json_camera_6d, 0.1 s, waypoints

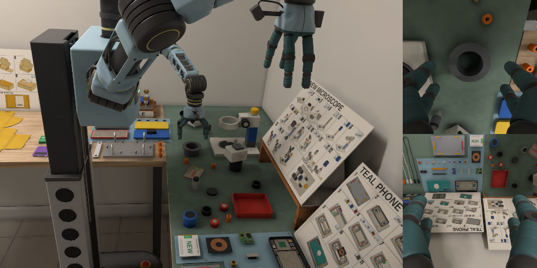R 175 -131 697, -7 89 46, -12 -46 88, 112, tips 19 -66 131, 19 66 131, -19 66 131, -19 -66 131. L -36 2 1391, -7 89 45, -99 0 -15, 91, tips 19 54 131, 19 -54 131, -19 -54 131, -19 54 131. Base. Camera 1530, 7 -89 -46
{"right": {"position": [0.175, -0.131, 0.697], "rotation": [-0.990, -0.007, -0.144, -0.125, -0.462, 0.878], "gripper": 0.112, "thumb": [0.019, -0.066, 0.131], "index": [0.019, 0.066, 0.131], "middle": [-0.019, 0.066, 0.131], "ring": [-0.019, -0.066, 0.131]}, "left": {"position": [-0.036, 0.002, 1.391], "rotation": [0.130, 0.459, -0.879, -0.989, 0.001, -0.147], "gripper": 0.091, "thumb": [0.019, 0.054, 0.131], "index": [0.019, -0.054, 0.131], "middle": [-0.019, -0.054, 0.131], "ring": [-0.019, 0.054, 0.131]}, "base": [0.000, 0.000, 0.000]}

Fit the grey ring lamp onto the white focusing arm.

{"right": {"position": [0.176, -0.130, 0.696], "rotation": [-0.990, -0.006, -0.144, -0.125, -0.462, 0.878], "gripper": 0.112, "thumb": [0.019, -0.066, 0.131], "index": [0.019, 0.066, 0.131], "middle": [-0.019, 0.066, 0.131], "ring": [-0.019, -0.066, 0.131]}, "left": {"position": [-0.037, 0.027, 1.405], "rotation": [0.136, 0.455, -0.880, -0.988, 0.000, -0.152], "gripper": 0.092, "thumb": [0.019, 0.054, 0.131], "index": [0.019, -0.054, 0.131], "middle": [-0.019, -0.054, 0.131], "ring": [-0.019, 0.054, 0.131]}, "base": [0.000, 0.000, 0.001]}
